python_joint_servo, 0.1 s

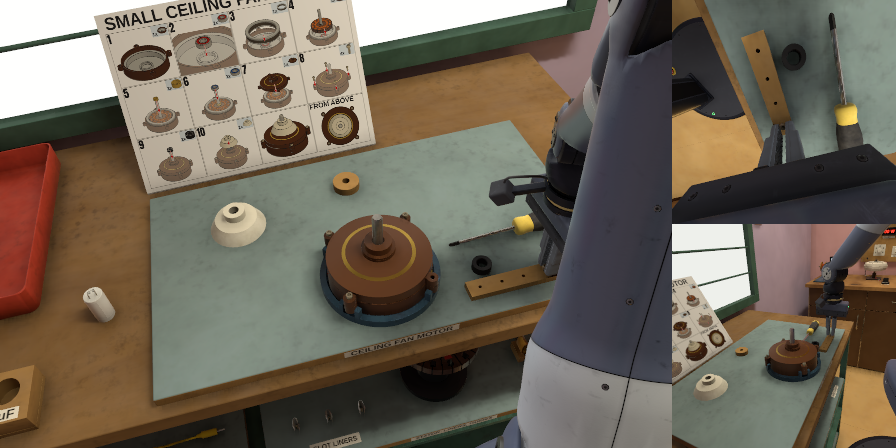R joints 48 32 106 0 42 60, 306 -277 45, 0 0 -100, 95 -31 0, 8. Torso joints 436. Base. Camera 22 190 674, 61 -31 -73, -53 -84 -8
arm.servo_j([0.845, 0.551, 1.851, 0.001, 0.739, 1.045])
arm.gripper.move(0.008)
torso.move(0.436)
base.move(0.000, 0.000, 0.000)

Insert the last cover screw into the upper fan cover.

arm.servo_j([0.844, 0.526, 1.848, 0.001, 0.766, 1.046])
arm.gripper.move(0.000)
